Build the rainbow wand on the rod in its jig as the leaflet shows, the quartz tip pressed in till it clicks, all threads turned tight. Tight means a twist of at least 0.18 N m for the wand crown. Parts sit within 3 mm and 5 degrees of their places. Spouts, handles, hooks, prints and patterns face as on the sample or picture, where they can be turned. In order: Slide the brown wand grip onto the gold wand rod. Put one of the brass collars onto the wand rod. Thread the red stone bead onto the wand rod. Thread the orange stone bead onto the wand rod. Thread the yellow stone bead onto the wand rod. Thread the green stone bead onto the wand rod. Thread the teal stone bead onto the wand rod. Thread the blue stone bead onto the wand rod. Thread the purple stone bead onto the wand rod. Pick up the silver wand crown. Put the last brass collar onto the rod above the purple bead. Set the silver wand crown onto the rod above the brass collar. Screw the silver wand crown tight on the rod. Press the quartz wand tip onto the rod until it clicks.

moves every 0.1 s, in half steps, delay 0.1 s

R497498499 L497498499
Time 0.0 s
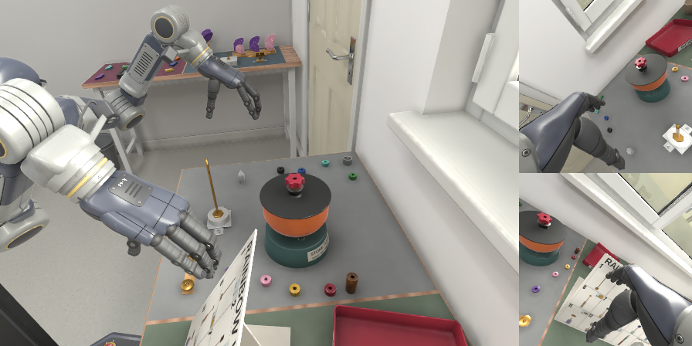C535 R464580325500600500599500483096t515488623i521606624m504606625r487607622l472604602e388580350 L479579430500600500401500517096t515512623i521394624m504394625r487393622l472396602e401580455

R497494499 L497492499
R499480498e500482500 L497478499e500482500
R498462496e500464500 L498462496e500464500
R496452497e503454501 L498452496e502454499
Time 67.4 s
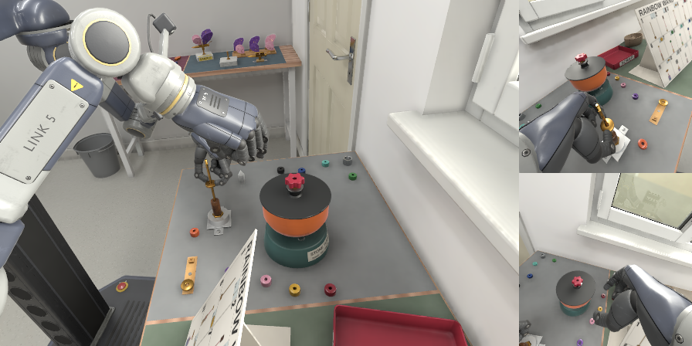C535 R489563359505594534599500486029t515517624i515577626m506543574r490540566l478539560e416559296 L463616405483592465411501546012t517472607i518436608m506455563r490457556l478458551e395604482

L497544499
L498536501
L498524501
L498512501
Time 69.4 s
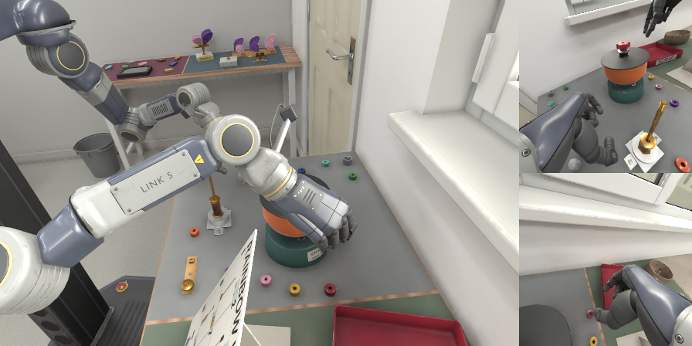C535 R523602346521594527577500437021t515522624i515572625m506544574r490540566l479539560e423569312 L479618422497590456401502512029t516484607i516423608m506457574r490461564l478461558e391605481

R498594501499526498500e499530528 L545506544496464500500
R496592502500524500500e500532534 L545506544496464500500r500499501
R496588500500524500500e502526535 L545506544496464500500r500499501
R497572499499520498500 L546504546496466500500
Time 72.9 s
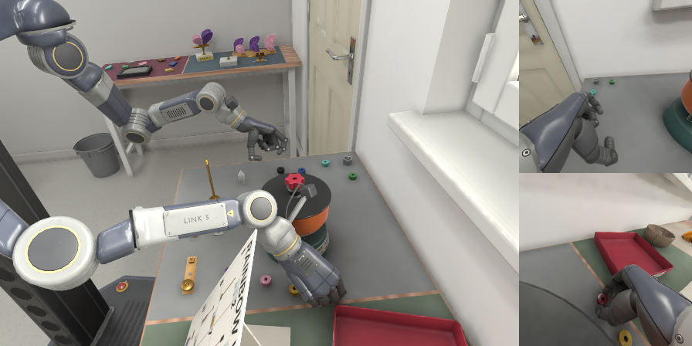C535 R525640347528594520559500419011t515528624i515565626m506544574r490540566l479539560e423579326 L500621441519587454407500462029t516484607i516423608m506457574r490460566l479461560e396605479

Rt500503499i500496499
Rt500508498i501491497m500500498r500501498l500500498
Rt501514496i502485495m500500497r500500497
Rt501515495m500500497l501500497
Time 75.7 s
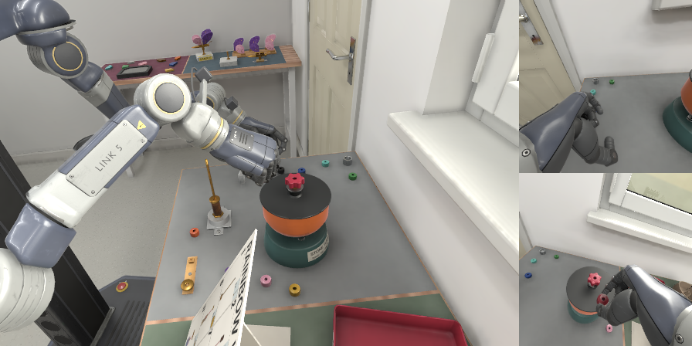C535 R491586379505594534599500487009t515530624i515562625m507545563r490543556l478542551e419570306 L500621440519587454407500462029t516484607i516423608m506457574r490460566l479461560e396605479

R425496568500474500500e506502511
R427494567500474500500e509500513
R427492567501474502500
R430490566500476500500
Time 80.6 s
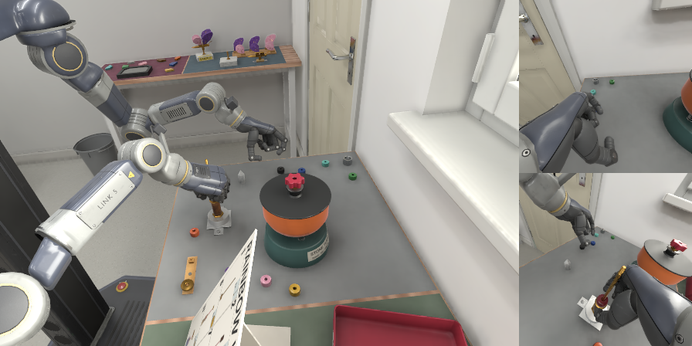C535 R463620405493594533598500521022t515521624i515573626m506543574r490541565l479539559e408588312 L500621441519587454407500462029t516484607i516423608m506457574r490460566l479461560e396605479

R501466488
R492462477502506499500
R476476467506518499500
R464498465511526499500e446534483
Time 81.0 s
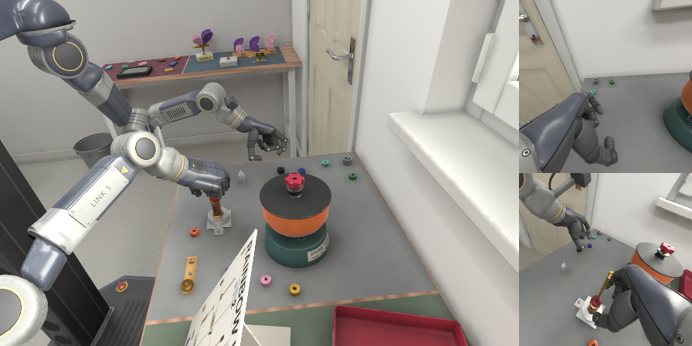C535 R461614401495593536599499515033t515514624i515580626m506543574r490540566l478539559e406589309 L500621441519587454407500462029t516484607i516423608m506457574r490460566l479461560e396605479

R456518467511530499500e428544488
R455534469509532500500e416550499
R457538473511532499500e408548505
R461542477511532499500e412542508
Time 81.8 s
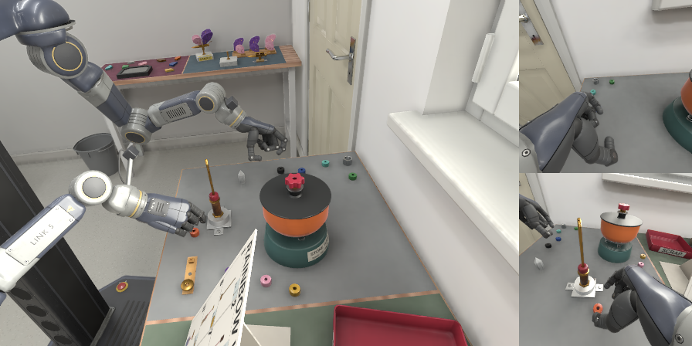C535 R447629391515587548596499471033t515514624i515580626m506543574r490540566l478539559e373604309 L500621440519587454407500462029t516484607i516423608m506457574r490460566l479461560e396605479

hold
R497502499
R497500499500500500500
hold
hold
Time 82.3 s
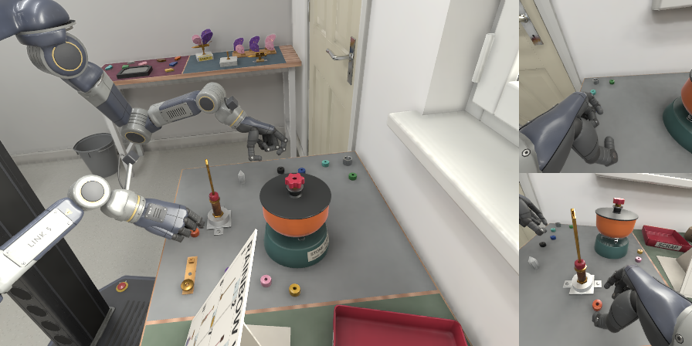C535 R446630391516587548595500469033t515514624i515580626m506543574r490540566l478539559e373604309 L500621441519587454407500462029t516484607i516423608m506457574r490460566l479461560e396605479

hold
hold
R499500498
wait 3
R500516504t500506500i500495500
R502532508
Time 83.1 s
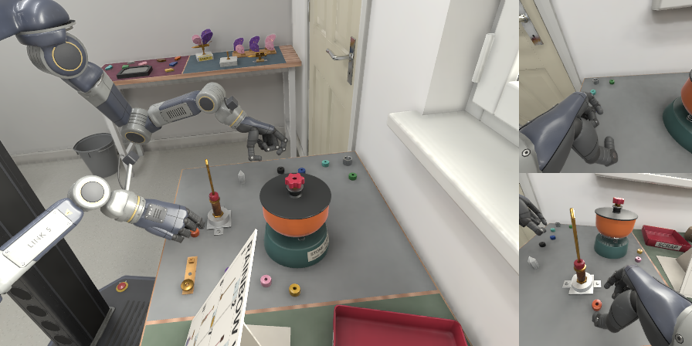C535 R447631391516587548595500469033t515514624i515580626m506543574r490540566l478539559e373604309 L500621440519587454407500462029t516484607i516423608m506457574r490460566l479461560e396605479

R502532508i500495500
R502528508t500504500i500495500
R501524506t500503500i500495500
R500520504t500503500i500495500
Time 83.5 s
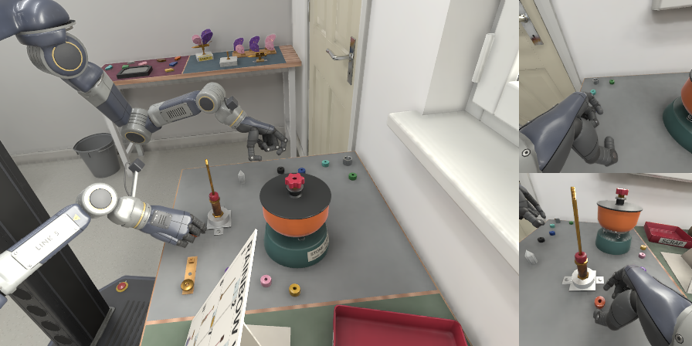C535 R448638393516587548595500469024t515520624i515574626m506543574r490540566l478539559e372605310 L500621440519587454407500462029t516484607i516423608m506457574r490460566l479461560e396605479

R499512503t500503500i500494500
Rt499504500i499494500
Ri499494500
Rt500504500i500494500
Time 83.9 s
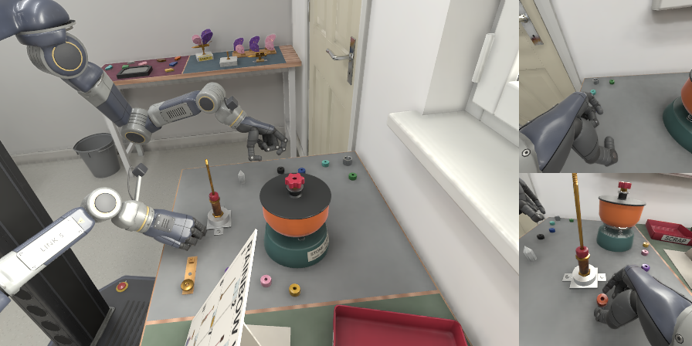C535 R448640393516587548595500469017t515523624i515568626m506543574r490540566l478539559e372605311 L500621440519587454407500462029t516484607i516423608m506457574r490460566l479461560e396605479

Rt500504500i501493500
Rt500504500i501493500
Rt500504500i501493500
Rt500504499i500495498
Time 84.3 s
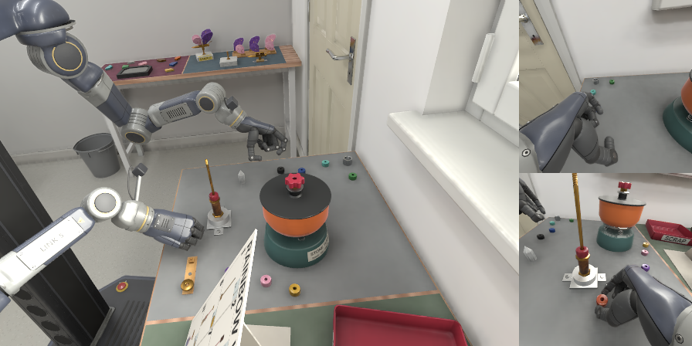C535 R448640393516587548595500469011t515526625i516562626m506543574r490540566l478539559e372605311 L500621440519587454407500462029t516484607i516423608m506457574r490460566l479461560e396605479

Rt500510497i501490496m500500498r500501498l501501498
Rt501516495i502486494m500500497r500500497
R497494499t501515496i502488496l501500497
R499470498t501511497i502490497m500500497r500500497l500500498
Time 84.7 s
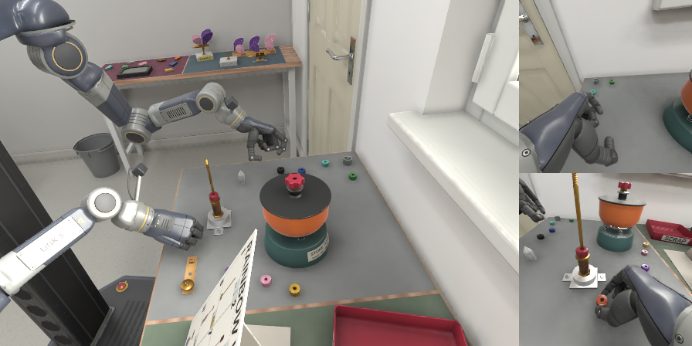C535 R448640393516587548595500469010t515527624i516560625m506543572r490540564l479540558e372605311 L500621440519587454407500462029t516484607i516423608m506457574r490460566l479461560e396605479

R500442500500498500500t500507498i501494498m500500497r500500497l500500498
R502418504500496500500m500500497l500500498
R505402504500494500500m500500497r500500497l500501498e525508526
R507396505500492500500t501507499m500500497l500501498e543504527
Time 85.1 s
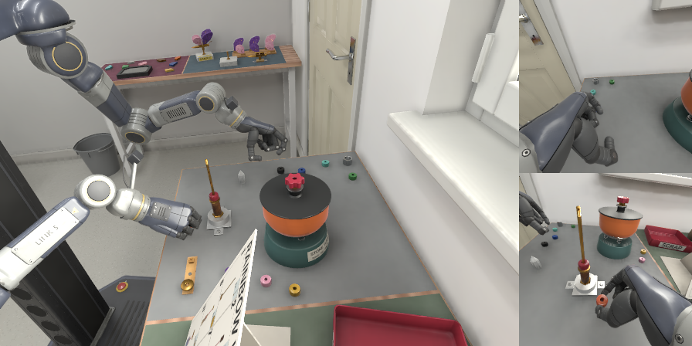C535 R448626394515587548596500471010t515527624i516561625m506544569r490540561l479540555e375606314 L500621440519587454407500462029t516484607i516423608m506457574r490460566l479461560e396605479

R508394507500490500500e565492520
R508394507500490500500m500500497r500501498l500501498e587476507
R510394506502492499500e602460501
R516396510502492499500m500501498e607446503
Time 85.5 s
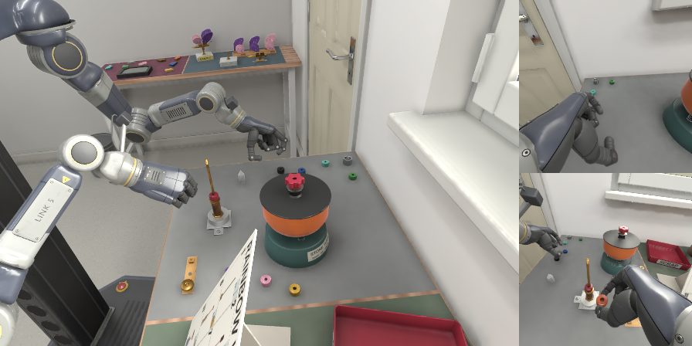C535 R450603395511587548598500478011t515527624i516560625m506544566r490541558l478541553e393602317 L500621441519587454407500462029t516484607i516423608m506457574r490460566l479461560e396605479

R525404518502492499500r499502499e605438511
R545430535500492500500t501508498e593440522
R559462544500492500500e568452526
R547496534502494499500
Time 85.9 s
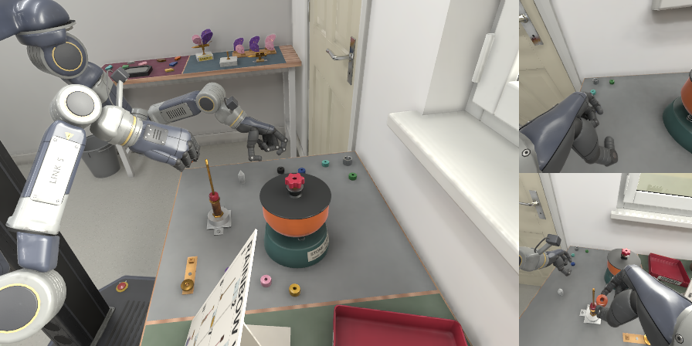C535 R458586401508587549599500484011t516527624i516561625m506545564r490543557l478541552e413589321 L500621440519587454407500462029t516484607i516423608m506457574r490460566l479461560e396605479

R524518517t500509498i501491498
R506518503t500511498i501489497m500500499r500500499l500500499
Rt500509498i501491497
Rt500506499i501493498
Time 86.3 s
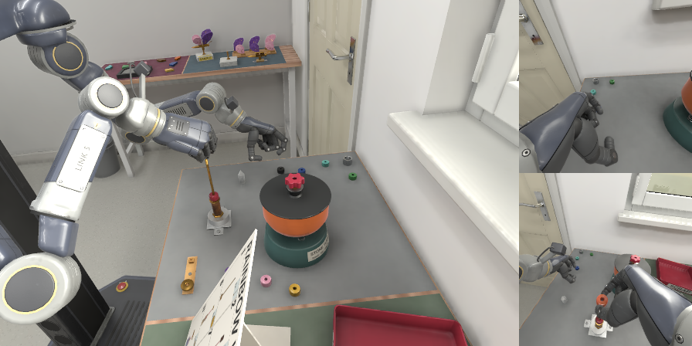C535 R463588405507586550599500487010t515527624i515561626m506545564r490543557l478541552e413590322 L500621441519587454407500462029t516484607i516423608m506457574r490460566l479461560e396605479

R499500498t501507498l501500500
R499502498499500498500m500500501r500500501
R499506498l501500501
R497508499497500499500
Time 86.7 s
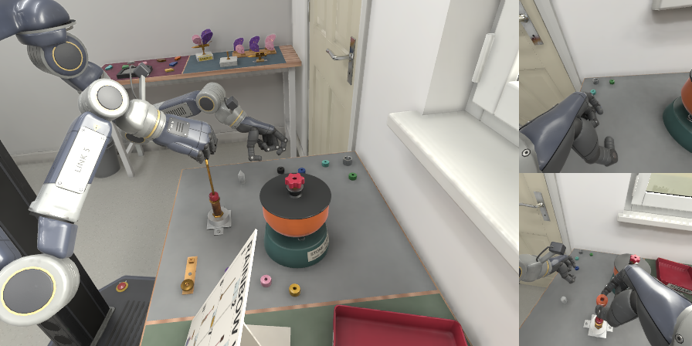C535 R463588405507587549599499486011t516527624i515561626m506545564r490542557l478541551e412590322 L500621441519587454407500462029t516484607i516423608m506457574r490460566l479461560e396605479

R497512499
R497514499
R497514499
R497518499
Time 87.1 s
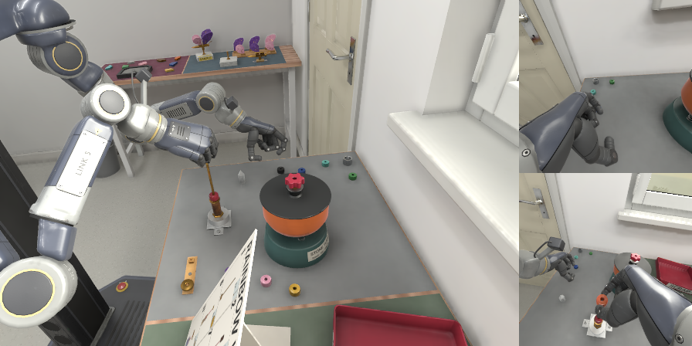C535 R463591405507587549599499486011t516527624i515561626m506545564r490542557l479541552e411591322 L500621441519587454407500462029t516484607i516423608m506457574r490460566l479461560e396605479

R497534499
R499552498e467524493
R498562496e460528492
R496566497e454530495
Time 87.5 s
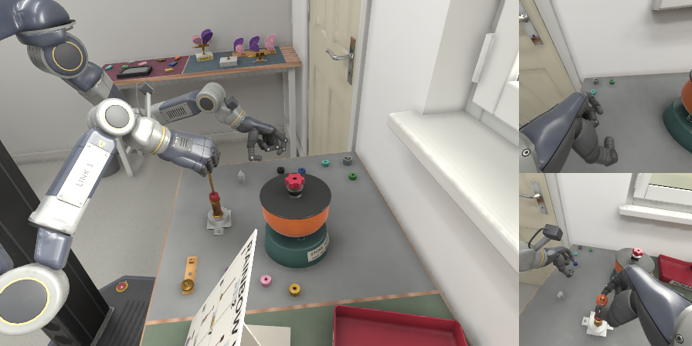C535 R463600405507587548599499486011t516527624i515561626m506545564r490542557l479541552e404597320 L500621441519587454407500462029t516484607i516423608m506457574r490460566l479461560e396605479

R497566499e456528498
R497560499e462524500
R497546499
R497528499
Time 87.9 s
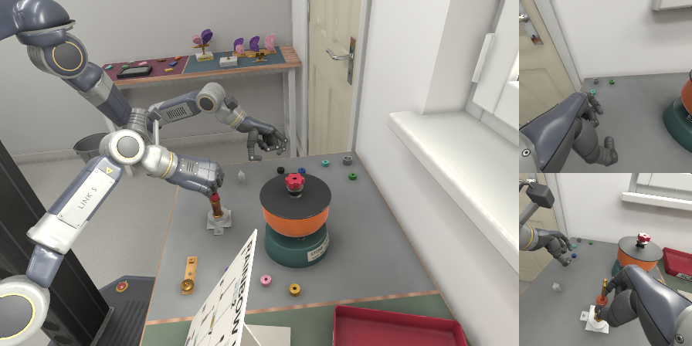C535 R463614405507587549599499487011t516527624i515561626m506545564r490542557l479541552e395602320 L500621441519587454407500462029t516484607i516423608m506457574r490460566l479461560e396605479

R497514499
hold
hold
hold
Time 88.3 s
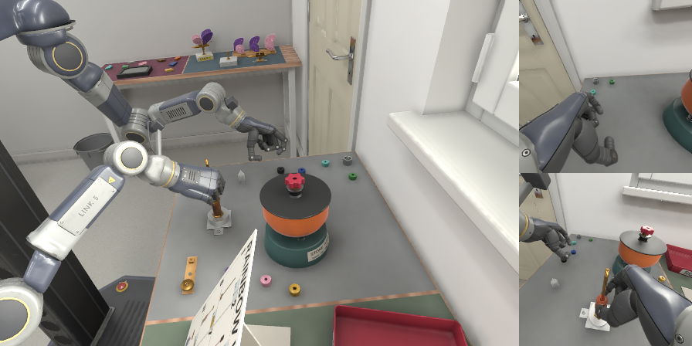C535 R463617404507587549599499486011t516527624i515561626m506545564r490542557l479541552e394603320 L500621441519587454407500462029t516484607i516423608m506457574r490460566l479461560e396605479

Rt500503499i501496499
Rt501500500i500499500
Rt500499500i500502500
Rt500498500i499503500
Rt500496500i500504500
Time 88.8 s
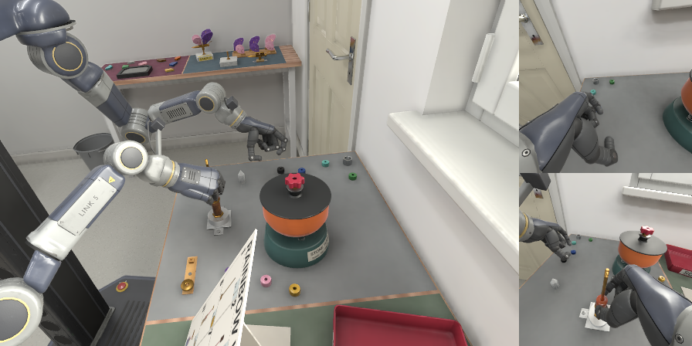C535 R463617404507587549599499486013t516526624i515562626m506545564r490542557l479541552e394603320 L500621441519587454407500462029t516484607i516423608m506457574r490460566l479461560e396605479

Rt500493500i500510500m500500502r500500502l500499502
Rt500496500i500508499m500499505r500500503l500498504
Rt499499500m500500504r500500504l500499503
Rm500500506r500498506l500500503
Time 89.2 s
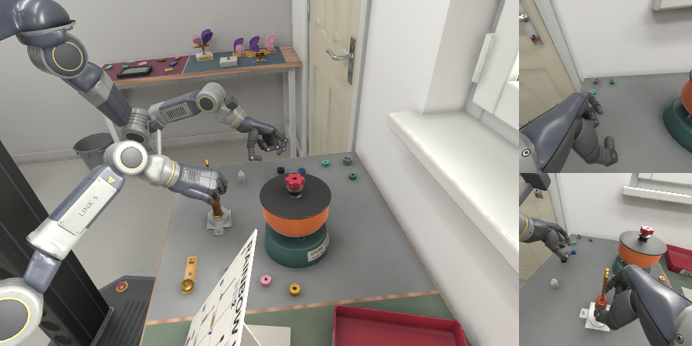C535 R463617404507587549599499486022t516521624i515571625m506544567r490542560l478540555e394603320 L500621441519587454407500462029t516484607i516423608m506457574r490460566l479461560e396605479

Rm500500505r500498504l500500503
Rm500499505r500498503l500500502
Rm500500502r500500502l500500502
Rm500500501l501500501
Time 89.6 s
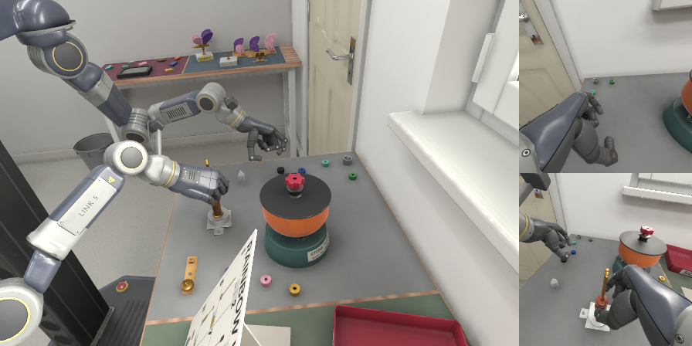C535 R463617404507587549599499486022t515522624i515572625m506544573r490540565l478540558e394603320 L500621441519587454407500462029t516484607i516423608m506457574r490460566l479461560e396605479

Rm500500501
hold
R498488492t500498500i500502500l500499501
R497468481
R496466462500506500500
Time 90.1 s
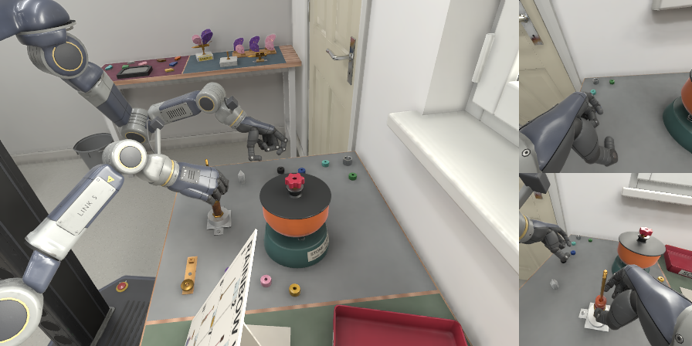C535 R463614403508587549599499486023t515521624i515574625m506543574r490541566l478539559e395602320 L500621441519587454407500462029t516484607i516423608m506457574r490460566l479461560e396605479

R499482442500516500500e475504482
R505504427500524500500e457514486
R510522420500530500500e442522497
R517532424500534500500e442522505
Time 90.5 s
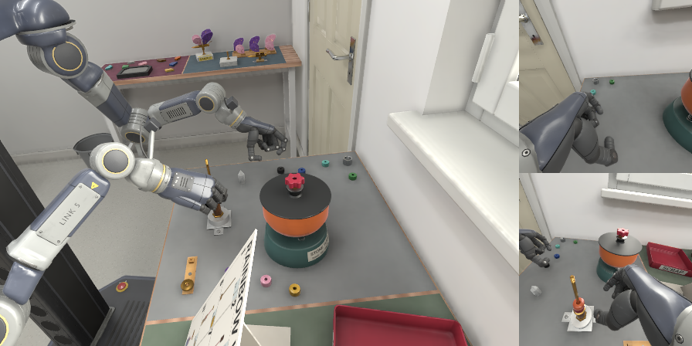C535 R465614388516587547595499470024t515520624i515574625m506543574r490541566l478539559e385605317 L500621440519587454407500462029t516484607i516423608m506457574r490460566l479461560e396605479

R524534429500534500500e457516509
R533532433500534500500e480510508
R544528437499534498500e500502504
R554522443499534498500
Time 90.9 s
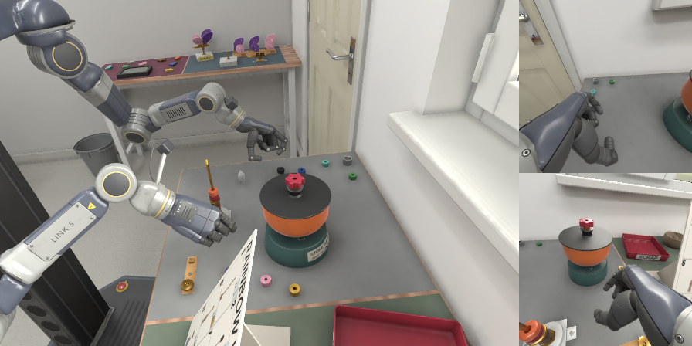C535 R473621373527587541584499446024t515520624i515574625m506543574r490541566l478539559e380607319 L500621441519587454407500462029t516484607i516423608m506457574r490460566l479461560e396605479

R562518450500534500500
R566518454500534500500
R568518453500536500500e558478499
R568518453500536500500e561474500
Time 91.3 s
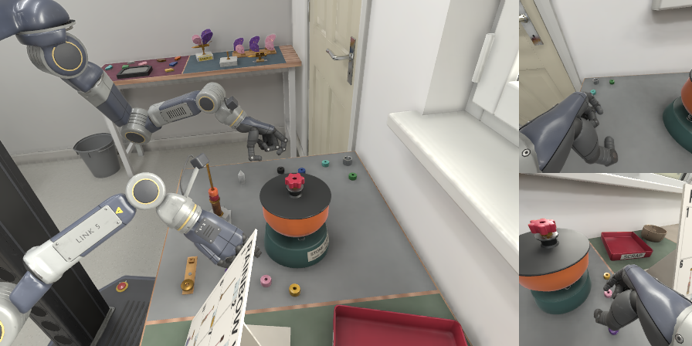C535 R488626362537587533567500426024t515520624i515574625m506543574r490541566l478539559e390604319 L500621440519587454407500462029t516484607i516423608m506457574r490460566l479461560e396605479

R570516452500534500500e561472504
R568516453500534500500e560470512
R567516456499534498500e560468516
R559514462499530498500
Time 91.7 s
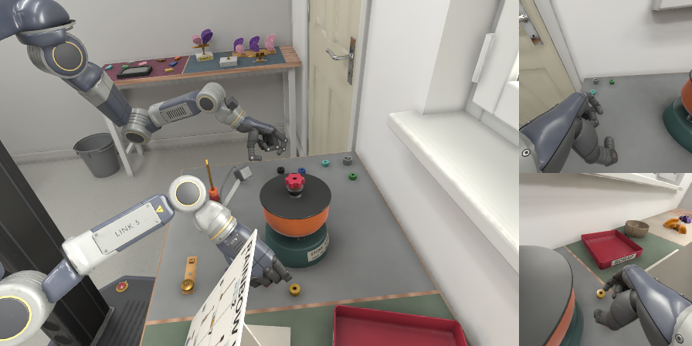C535 R504630351544587522546499411024t515520624i515574625m506543574r490541566l478539559e403597321 L500621440519587454407500462029t516484607i516423608m506457574r490460566l479461560e396605479

R547510469502522499500
R529506478502514499500
hold
hold
